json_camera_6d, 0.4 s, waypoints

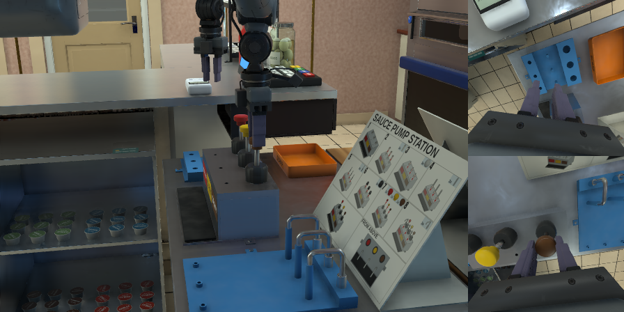R 52 -40 1241, 2 95 31, 16 30 -94, 36. L -68 -242 1688, 2 95 31, 93 10 -35, 26. Base. Camera 561, -2 -95 -31
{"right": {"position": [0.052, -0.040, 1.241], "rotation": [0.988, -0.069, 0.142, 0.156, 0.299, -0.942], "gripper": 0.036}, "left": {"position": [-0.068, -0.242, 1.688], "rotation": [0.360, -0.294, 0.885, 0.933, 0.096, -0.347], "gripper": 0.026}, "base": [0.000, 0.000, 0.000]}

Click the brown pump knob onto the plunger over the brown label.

{"right": {"position": [0.052, -0.043, 1.238], "rotation": [0.990, -0.058, 0.128, 0.140, 0.299, -0.944], "gripper": 0.026}, "left": {"position": [-0.067, -0.242, 1.688], "rotation": [0.360, -0.294, 0.886, 0.933, 0.098, -0.347], "gripper": 0.026}, "base": [0.000, 0.000, 0.000]}
